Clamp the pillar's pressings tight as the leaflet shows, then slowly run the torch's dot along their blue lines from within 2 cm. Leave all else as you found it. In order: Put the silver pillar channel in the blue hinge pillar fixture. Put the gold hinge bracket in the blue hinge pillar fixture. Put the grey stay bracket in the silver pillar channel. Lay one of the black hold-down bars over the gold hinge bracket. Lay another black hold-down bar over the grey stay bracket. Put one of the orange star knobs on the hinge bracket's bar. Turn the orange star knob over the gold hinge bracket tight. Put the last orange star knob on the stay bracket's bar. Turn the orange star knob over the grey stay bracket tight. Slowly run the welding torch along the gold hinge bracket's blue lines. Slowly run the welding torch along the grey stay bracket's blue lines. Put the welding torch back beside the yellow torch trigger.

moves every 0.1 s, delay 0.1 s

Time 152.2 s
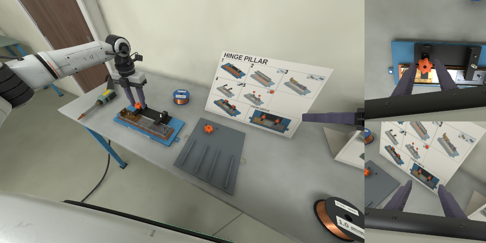C548 R600572318496571571600500505068e627560209 L440604368500600500598500481047e397537307 E512548

L500500500500448500500
L500500500500448500500
L500500500500448500500
L500500500500448500500
L500500500500448500500
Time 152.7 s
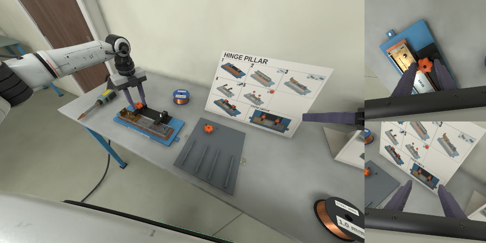C548 R600571318496571571600500505068e627560209 L441604368500600500568500573047e397537307 E512548

L500500500500448500500
L500500500500448500500e500498500
L500500500500460500500
L500500500500482500500
hold
